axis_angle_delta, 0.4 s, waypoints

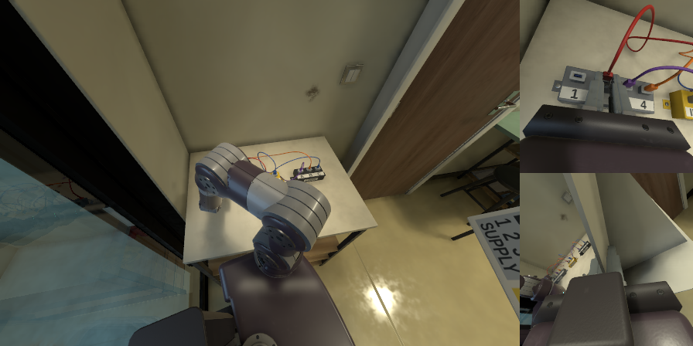R 466 -266 333, 43 88 -22, 72 -48 -49, 7. L -40 577 75, 20 78 -60, 98 -17 10, 14. Base. Head 70 52. Camera -34 70 744, 21 58 -79, 94 -34 0

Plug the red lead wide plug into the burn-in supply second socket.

right position: 0.0 0.1 0.1; rotation: 0.75 -0.66 0.01 0.8; gripper: 0.0
left position: -0.1 -0.1 -0.2; rotation: -0.97 0.20 -0.17 0.1; gripper: 0.0
base: 0.0 0.0 0.0
head: -0.1 0.0
